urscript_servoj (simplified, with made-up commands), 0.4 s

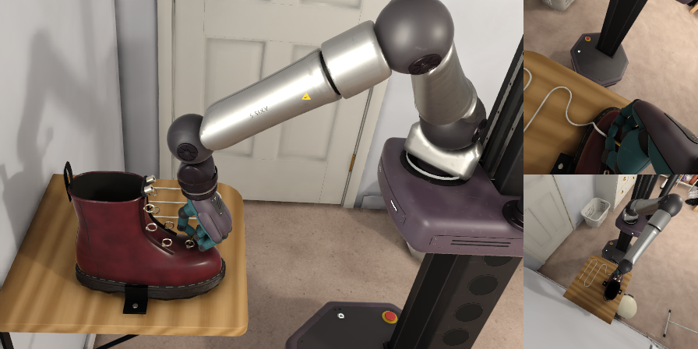R joints -44 51 -40 90 -144 -62 1, 530 117 83, 47 -12 -88, -87 12 -48, 0, tips 18 37 106, 19 52 107, 6 44 63, -10 43 57, -22 42 52. Torso joints 652. Base. Camera 507 815 748, -10 -80 -59, -99 5 11
servoj([-0.7682, 0.8904, -0.7052, 1.5775, -2.5174, -1.0738, 0.0238])
rq_move(255)
set_thumb([0.018, 0.037, 0.106])
set_index([0.019, 0.052, 0.107])
set_middle([0.006, 0.044, 0.063])
set_ring([-0.010, 0.043, 0.057])
set_little([-0.022, 0.042, 0.052])
set_torso([0.652])
set_base([0.000, 0.000, 0.0000])

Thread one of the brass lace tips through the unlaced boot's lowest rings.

servoj([-0.7891, 0.9003, -0.7037, 1.5471, -2.5152, -1.0921, 0.0594])
set_thumb([0.018, 0.040, 0.105])
set_index([0.020, 0.048, 0.105])
set_ring([-0.011, 0.042, 0.057])
set_base([0.000, 0.000, -0.0001])
